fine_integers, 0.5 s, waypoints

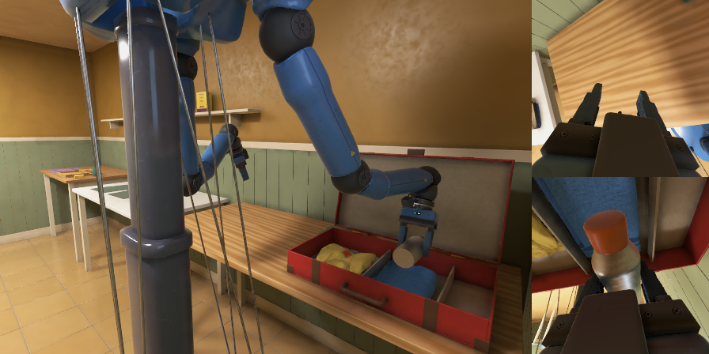R 493 -381 960, -34 0 -94, 0 -100 0, 59. L 468 349 1120, 52 18 -84, -40 -81 -42, 60. Base. Camera -393 -606 1308, 72 68 -16, 69 -73 0
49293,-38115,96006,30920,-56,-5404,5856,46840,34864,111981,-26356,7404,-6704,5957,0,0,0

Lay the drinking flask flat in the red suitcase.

49377,-38023,96067,30907,-56,-5410,3752,46819,34942,111949,-26367,7467,-6655,5957,570,-10321,4
